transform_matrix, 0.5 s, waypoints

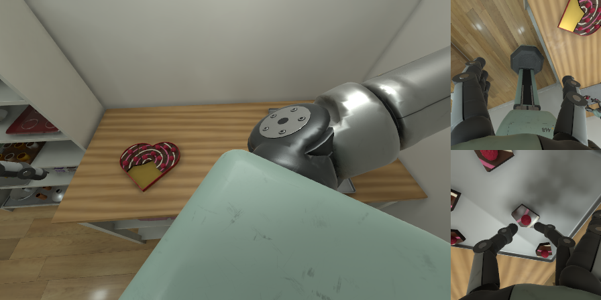R -50 -592 856, 0 2 -100, -78 63 1, 28, tips 0 -23 145, 23 103 129, 0 22 147, -23 102 129. L 408 48 1225, 0 0 -100, 0 -100 0, 126, tips 0 76 145, 23 -74 147, 0 -74 147, -23 -74 147. Base. Head -60 54. Camera 88 -65 1463, 29 -50 -81, -87 -50 0
right matrix: -0.629 -0.777 -0.002 -0.050 -0.777 0.629 0.016 -0.592 -0.011 0.012 -1.000 0.856; gripper: 0.028; thumb: 0.000 -0.023 0.145; index: 0.023 0.103 0.129; middle: 0.000 0.022 0.147; ring: -0.023 0.102 0.129
left matrix: 1.000 0.001 -0.003 0.408 0.001 -1.000 0.002 0.048 -0.003 -0.002 -1.000 1.225; gripper: 0.126; thumb: 0.000 0.076 0.145; index: 0.023 -0.074 0.147; middle: 0.000 -0.074 0.147; ring: -0.023 -0.074 0.147
base: 0.000 0.000 0.000
head: -1.050 0.949

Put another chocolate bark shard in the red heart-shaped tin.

right matrix: -0.629 -0.778 -0.003 -0.051 -0.778 0.629 0.016 -0.594 -0.010 0.013 -1.000 0.843; thumb: 0.000 -0.024 0.145; ring: -0.023 0.102 0.130
left matrix: 1.000 0.001 -0.004 0.408 0.001 -1.000 0.001 0.048 -0.004 -0.001 -1.000 1.225
head: -1.047 0.949
